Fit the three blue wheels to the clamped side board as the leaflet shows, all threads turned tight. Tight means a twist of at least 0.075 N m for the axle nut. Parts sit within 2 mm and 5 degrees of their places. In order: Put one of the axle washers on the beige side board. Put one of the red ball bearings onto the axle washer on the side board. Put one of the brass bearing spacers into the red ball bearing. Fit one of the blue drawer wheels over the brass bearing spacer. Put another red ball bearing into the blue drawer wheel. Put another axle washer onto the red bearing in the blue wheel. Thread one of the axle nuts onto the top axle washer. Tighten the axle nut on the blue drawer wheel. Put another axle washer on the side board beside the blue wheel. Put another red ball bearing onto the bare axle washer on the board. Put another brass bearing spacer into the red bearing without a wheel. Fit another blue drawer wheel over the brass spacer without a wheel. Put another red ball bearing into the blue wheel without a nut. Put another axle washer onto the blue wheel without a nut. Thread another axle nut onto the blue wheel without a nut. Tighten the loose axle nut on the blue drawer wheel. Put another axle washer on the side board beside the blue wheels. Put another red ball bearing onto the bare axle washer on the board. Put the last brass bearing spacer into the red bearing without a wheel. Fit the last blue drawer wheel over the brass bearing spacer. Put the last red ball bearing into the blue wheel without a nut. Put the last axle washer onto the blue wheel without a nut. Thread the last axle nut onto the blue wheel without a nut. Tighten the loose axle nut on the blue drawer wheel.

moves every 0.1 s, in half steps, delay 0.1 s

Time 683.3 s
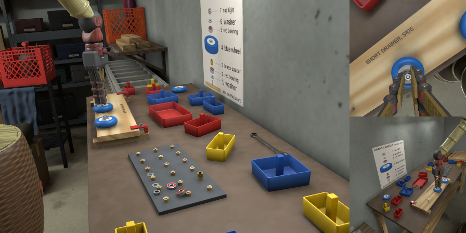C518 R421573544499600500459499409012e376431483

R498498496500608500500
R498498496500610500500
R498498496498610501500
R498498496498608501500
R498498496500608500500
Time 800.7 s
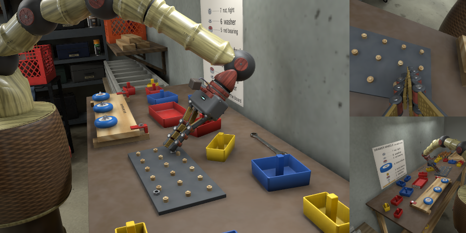C518 R489586456430570486454470583000e447487490

R509496525
R501496527
R497496527
R492496527
R492496527
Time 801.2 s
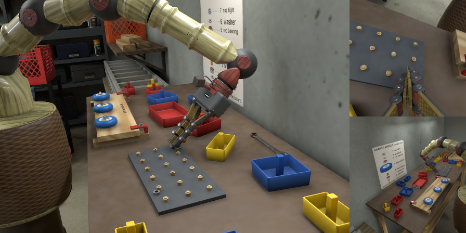C518 R491586463430570486454470583000e448488493

R492496523
R494498519
R494498515
R495496512
hold
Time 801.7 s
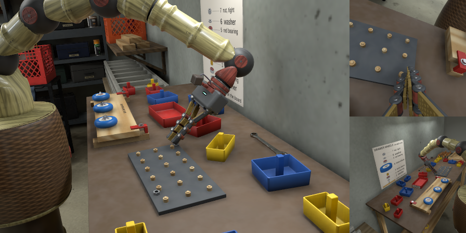C518 R490586468430570486454470583000e448486496

hold
hold
hold
R496492502
R496488502
R498480501
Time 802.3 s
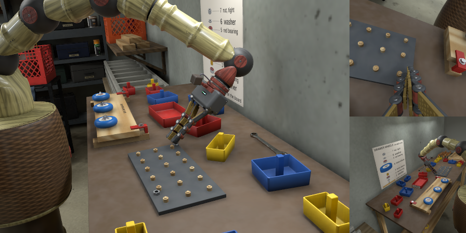C518 R490586469430570486454470583000e447485496

R498478501501498497500
R496484502503488489500
R494492506506478478523
R495494507508474473500
R497494506508472473500
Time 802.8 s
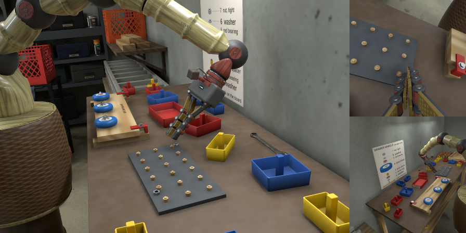C518 R490583469437576483445472579000e443476498

R498496505506470474500
R498496505503470473500
R498494505502470474500
R496494505500470475500
R496498505498470476500
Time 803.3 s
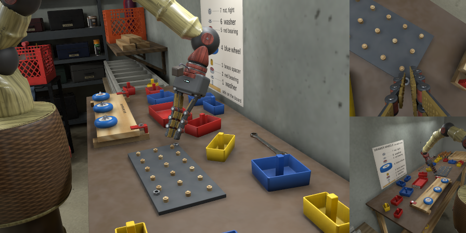C518 R490583471464589473421486559013e430459503

R497500506497472479500
R498498505499482487500
hold
hold
hold
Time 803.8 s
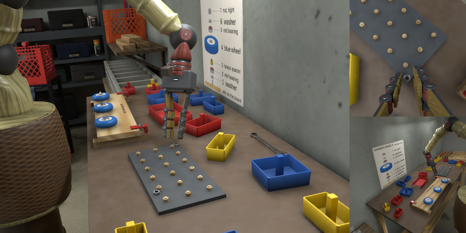C518 R489584471483593467409499542023e422451506

R495486503494502510477
R489476506491502521500
R488480511488502527500
R484486513487502530500
R479492516487504530500
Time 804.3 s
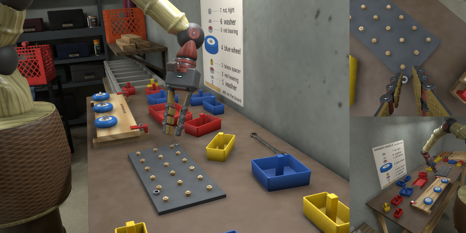C518 R488581472472588462411490544018e426454508

R479494516487504530500
R480502513487502530500
R483504511487502526500
R488502507493502516500
hold
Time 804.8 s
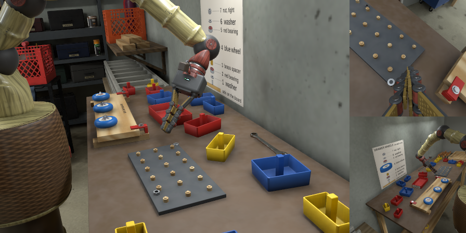C518 R484581476449573454417472548000e436465512

R496496500
hold
hold
hold
hold
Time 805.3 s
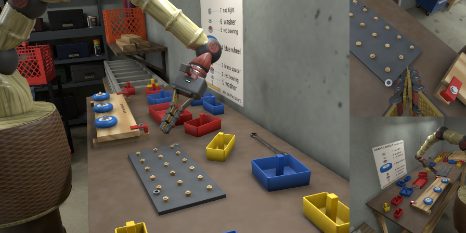C518 R484581476447571454418470548000e437466512

R498498501
hold
hold
hold
R503496494
R511498487
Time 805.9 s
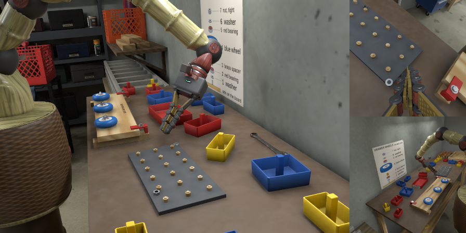C518 R484581476447571454418470548000e438467512

R516500480
R520500478
R523502476
R520508478
R512514484
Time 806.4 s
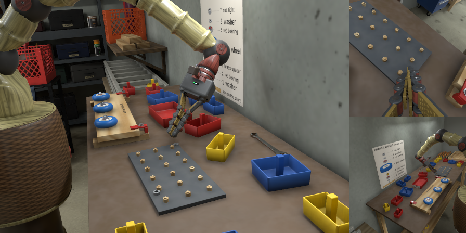C518 R490583470447571454418470549000e440471509

R503516494
R500512500
R497508504
R498502505
R499498507
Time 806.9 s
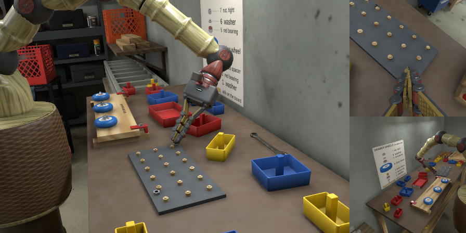C518 R491586469447571454418470549000e443475508

R498498508
hold
R497498504
hold
hold
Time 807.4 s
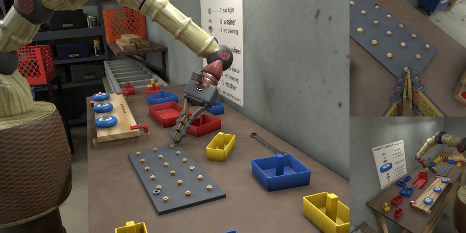C518 R492586470447571454418470549000e443475509

R496498502
hold
R496494502
R496490502
R496482502
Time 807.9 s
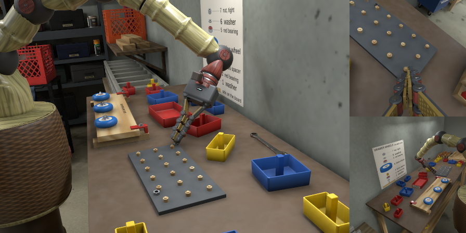C518 R491586470447571454418470548000e443475509

R496476502499500498523
R496482502505500488500
R495490503509498479500
R492492502512498473500
R492494502511498471500
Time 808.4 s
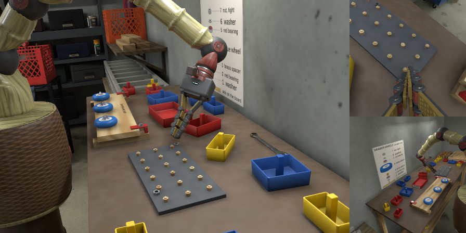C518 R491583471455578456415477547001e438468508

R495494503511498471500
R493496504512498473500
R493498504512498473500
R495500503512498473500
R495500503508498482500
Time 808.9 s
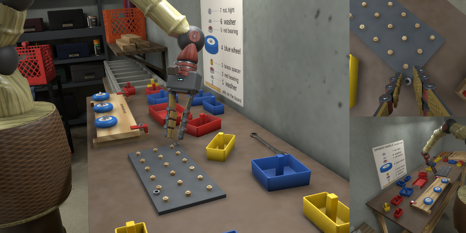C518 R490584471478591464410495543023e426454506

hold
hold
hold
R499504503500504500500
R499510503500506500500
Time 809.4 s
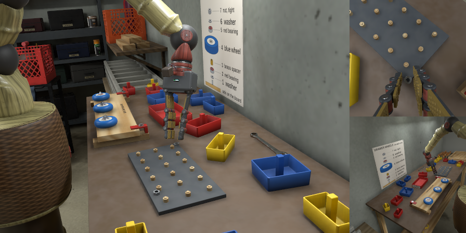C518 R490584471483593467410499543023e422451506

R498514501500506500500
R498512501500506500500
R498510501
R498506501
hold
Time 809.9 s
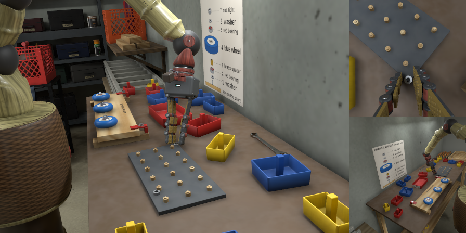C518 R490588472481593468412499547023e425454505

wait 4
R496496500
hold
hold
hold
R498496501500500500489
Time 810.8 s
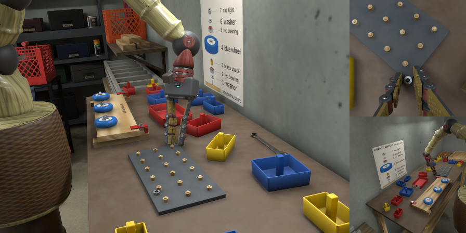C518 R490588471481593468412499547023e425454505

hold
hold
hold
hold
hold
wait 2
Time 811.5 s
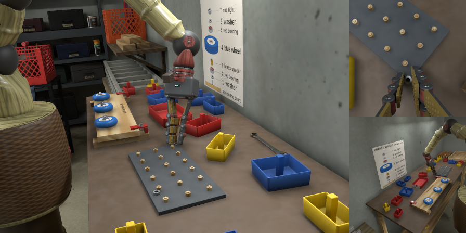C518 R490588472481593468412499547015e425454505

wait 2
R496476500
R496450502
R494424506
R487414514
R475414534
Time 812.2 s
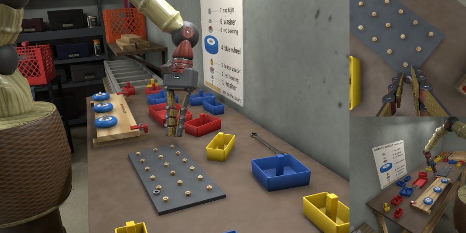C518 R490580472482593468412499547015e421449506

R461422553
R447442570
R440462581
R438482587501498502500
R436492588
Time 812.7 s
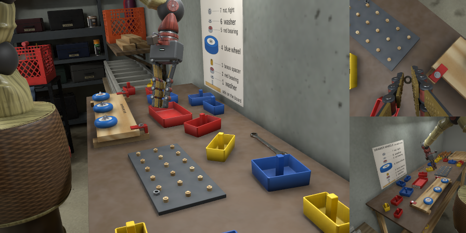C518 R479563487482593467412500547015e406437514

R436498588
R435498586
R434498587
R435498589501500502500
R436498588
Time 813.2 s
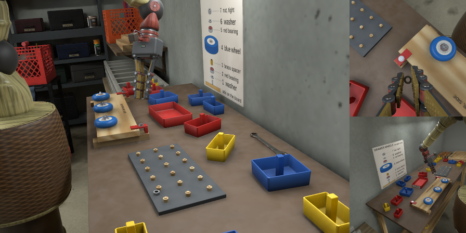C518 R463562510483593466411500546015e394431522

R436500588
R436500588
R436500588503500501500
R437498585
R437498585
